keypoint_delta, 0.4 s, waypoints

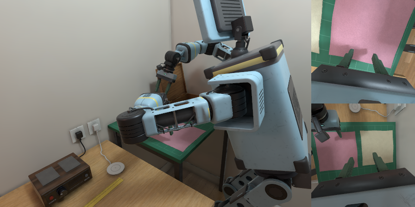R 14 329 1012, -36 92 -14, -81 -24 54, 56. L 29 504 843, 16 97 20, 77 0 -64, 56. Base. Camera 1411, -2 37 93, 100 6 0

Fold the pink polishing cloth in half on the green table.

R544571477535505510536522518 L495531485501500498504500501 B500500500
